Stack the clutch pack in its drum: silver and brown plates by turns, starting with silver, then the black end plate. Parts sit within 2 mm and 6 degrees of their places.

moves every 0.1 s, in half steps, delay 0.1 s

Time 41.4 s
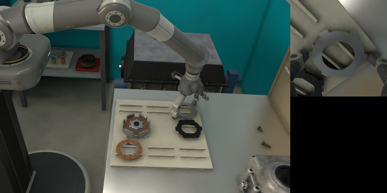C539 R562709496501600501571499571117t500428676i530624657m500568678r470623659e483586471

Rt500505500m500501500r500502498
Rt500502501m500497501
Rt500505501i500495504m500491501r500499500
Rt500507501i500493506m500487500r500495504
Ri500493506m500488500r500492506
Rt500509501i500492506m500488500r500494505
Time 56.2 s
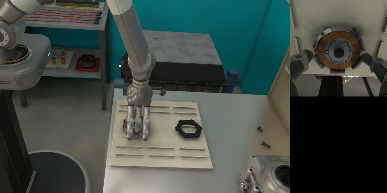C539 R507698464499600499502499400101t500435676i530611667m500559679r470612667e459544475

R577490502500434500500i500507494m500506499r500508493
R604498499500412500500i500503497
R618502502500400500500i500505496
R622500502500396498500
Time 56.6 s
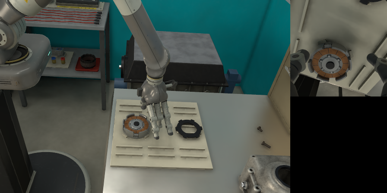C539 R523695464500600499548499412118t500428676i530620661m500569678r470624657e464548470

R620500502500396498500
R616502501500400498500i500501499e544580441
R603512503502412498500e539586444
R584520497502430498500e534582470
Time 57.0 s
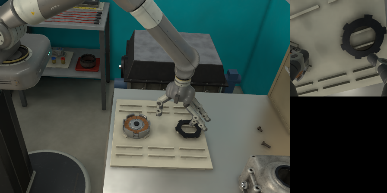C539 R550696465500600499596500473119t500428676i530625657m500570678r470624657e474564460

R553522502500456498500
R526518503499478496500
R508510501501492496500
hold
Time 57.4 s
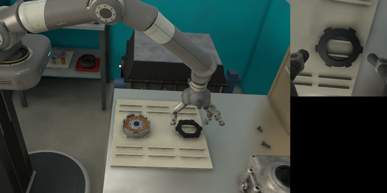C539 R563700465501600500599499510119t500428676i530625657m500570678r470624657e479577457

hold
hold
R500500500
hold
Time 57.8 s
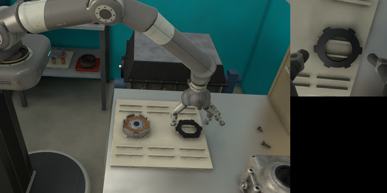C539 R563700465502600500599498511119t500428676i530625657m500570678r470624657e479578456

R500508502
R500518502
R500528502
R500530500
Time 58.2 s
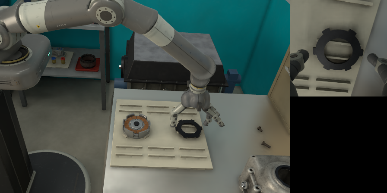C539 R563703465501600500599499511119t500428676i530625657m500570678r470624657e480579456

R500528500
R502520500
R500512500
hold
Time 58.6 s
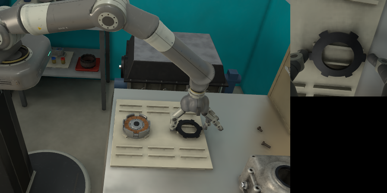C539 R563709465501600500599498511119t500428676i530625657m500570678r470624657e481583457

hold
Rt500503500m500496500
Rt500505500m500494500
hold
Rt500499500m500494500
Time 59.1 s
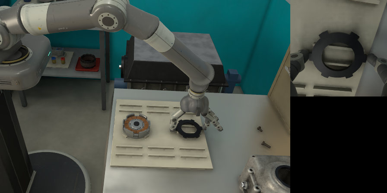C539 R563709465502600500599498510115t500429676i530625657m500567678r470624657e481583457

Rt500502500i500499501m500493501r500499501
Rt500507501i500495504m500487501r500497503
Rt500512501i500493506m500482501r500493506
Rt500512501i500493506m500483501r500492506
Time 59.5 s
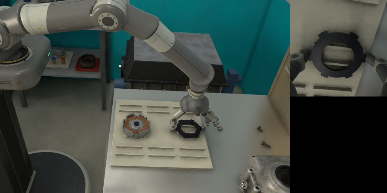C539 R563709465502600500599498511111t500429676i530622660m500564678r470623658e481583457

Rt500514501i500492506m500482500r500492506
Ri500492506r500492506
Ri500492506r500492505
R500498500i500492505r500492505
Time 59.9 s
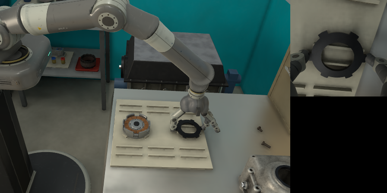C539 R563709465502600500599498510110t500430676i530613667m500564678r470613666e481583457

R500492500i500493505r500492505
R500484500r500492504
R500468500i500496502r500492504
R498454500i500502499r500493504
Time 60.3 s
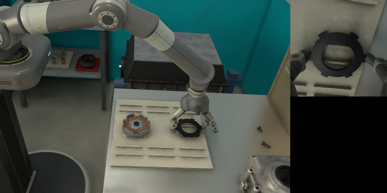C539 R563707465502600500599498511110t500430676i530606672m500564678r470602672e481582457

R492448499500498500500i500502498
R478454500500496500500i500499500r500496503
R447468500500490500500
R416482501500482502500i500495503m500481500r500497501
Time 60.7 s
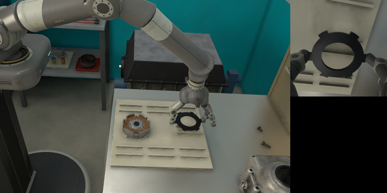C539 R559697465502600500599498513110t500431676i530604672m500564678r470597675e478573456

R388490500500476502500i500495503
R372496497500472502500e448424474
R364498497500470502500e446430476
R364500499500470502500
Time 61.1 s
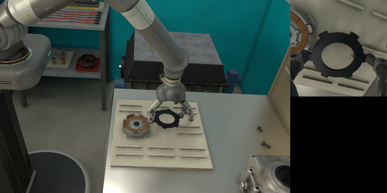C539 R534696465502600500595498532110t500431676i530600675m500564678r470594676e467557452

R378506500500474502500
R400514500502480502500
R437518500502488502500
R470514498500494502500
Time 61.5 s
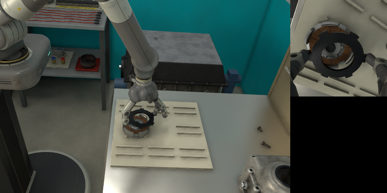C539 R509698465502600501587498548110t500430676i530599675m500564678r470594676e458545450

R490508500
hold
R498498500500500502500
R500498500
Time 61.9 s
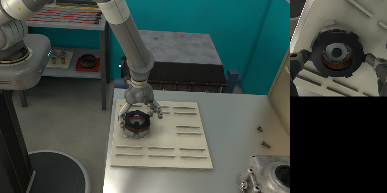C539 R507699465502600501587498550110t500430676i530599675m500564678r470594676e458545450

hold
R498502500500500498500
R496506497499500496500
R496512497
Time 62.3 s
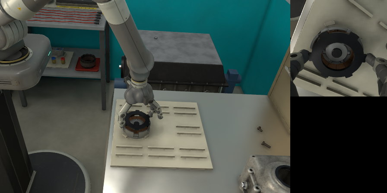C539 R507700465502600501587498550110t500431676i530599675m500564678r470594676e458545450

R498514500
R500516500
R500518500t500512500m500484500
Rt500505500m500493500
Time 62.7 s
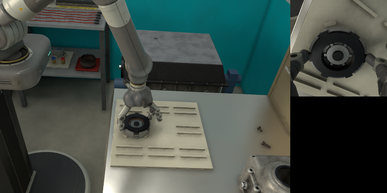C539 R506704464503600500586497550110t500431676i530599675m500564678r470594676e459547451

R500502500t500499500m500501500
Rt500498500m500502500
Rt500497501m500502501
Rt500497501m500502500
hold
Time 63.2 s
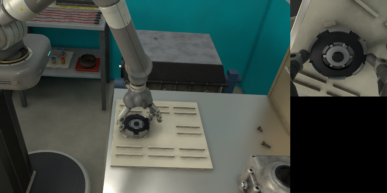C539 R506704464503600500586497550116t500428676i530599675m500567678r470594676e460548451

Rt500497500i500512492m500507500r500514493
Ri500519488r500517491
Rt500499499i500519487r500521488
Rt500499499i500513490r500517488
Rr500512490
